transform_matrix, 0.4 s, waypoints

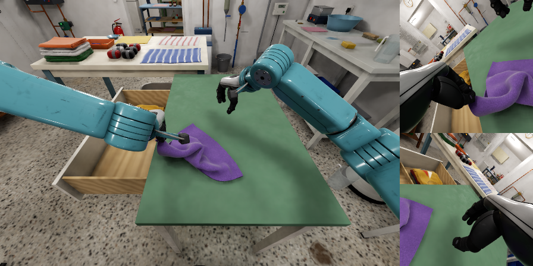R 621 -89 980, 12 5 -99, 91 38 14, 43, tips 15 18 124, 21 75 125, 4 75 125. L 497 118 947, 17 2 -99, -98 -13 -17, 0, tips 15 -40 124, 21 -46 124, 6 -50 125. Base. Head 0 46. Camera 176 0 1296, 70 0 -72, 0 -100 0
right matrix: -0.388 0.913 0.125 0.621 0.922 0.384 0.053 -0.089 0.001 0.136 -0.991 0.980; gripper: 0.043; thumb: 0.015 0.018 0.124; index: 0.021 0.075 0.125; middle: 0.004 0.075 0.125
left matrix: 0.137 -0.976 0.170 0.497 -0.991 -0.135 0.025 0.118 -0.001 -0.172 -0.985 0.947; gripper: 0.000; thumb: 0.015 -0.040 0.124; index: 0.021 -0.046 0.124; middle: 0.006 -0.050 0.125
base: 0.000 0.000 0.000
head: 0.002 0.800

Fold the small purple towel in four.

right matrix: -0.461 0.883 0.089 0.641 0.888 0.459 0.044 -0.049 -0.002 0.099 -0.995 0.950; index: 0.021 0.076 0.125
left matrix: 0.127 -0.976 0.179 0.498 -0.992 -0.125 0.024 0.119 -0.002 -0.181 -0.984 0.947; thumb: 0.019 -0.067 0.112; index: 0.019 -0.030 0.116; middle: 0.005 -0.041 0.120
head: -0.001 0.800
